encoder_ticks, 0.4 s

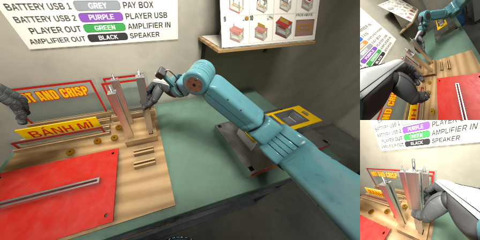R joints 74 9 -53 93 54 -65 67, 538 124 203, -20 68 -70, 96 28 -1, 19, tips 15 30 124, 21 63 125, 4 64 125. L joints 138 96 -90 123 114 -87 -6, 358 362 289, 0 0 -100, -76 65 0, 30, tips 15 -25 124, 21 -69 126, 4 -69 125. Torso joints 245. Base. Head 0 45. Camera 175 0 482, 71 0 -70, 0 -100 0
2884,2153,1445,3110,2666,1308,2809,19,15,30,124,21,63,125,4,64,125,3622,3136,1029,3446,3348,1063,1983,30,15,-25,124,21,-69,126,4,-69,125,245,0,0,2048,2049,2556

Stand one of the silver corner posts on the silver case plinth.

2861,2281,1534,3199,2846,1259,2792,4,17,48,118,21,49,121,4,57,123,3622,3136,1030,3445,3349,1062,1982,30,15,-25,124,21,-69,125,4,-69,125,245,0,0,2048,2050,2556
